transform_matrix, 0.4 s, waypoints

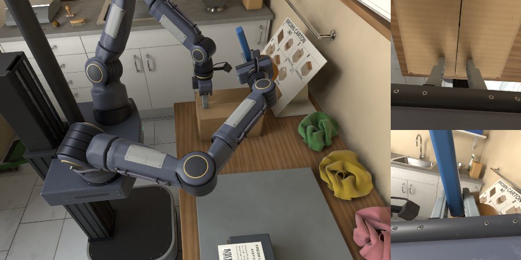R 596 96 1178, 2 100 0, 96 -2 30, 23. L 439 84 996, 0 0 -100, -2 -100 0, 36. Base. Camera 351 -725 1657, 4 71 -71, 99 -10 -5
right matrix: -0.296 0.955 0.016 0.596 0.001 -0.017 1.000 0.096 0.955 0.295 0.004 1.178; gripper: 0.023
left matrix: 1.000 -0.025 0.001 0.439 -0.025 -1.000 0.001 0.084 0.001 -0.001 -1.000 0.996; gripper: 0.036
base: 0.000 0.000 0.000

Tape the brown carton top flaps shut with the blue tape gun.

right matrix: -0.247 0.969 0.008 0.549 -0.001 -0.008 1.000 0.095 0.969 0.247 0.003 1.174; gripper: 0.000
left matrix: 1.000 -0.030 -0.003 0.438 -0.030 -1.000 0.004 0.085 -0.003 -0.004 -1.000 0.988
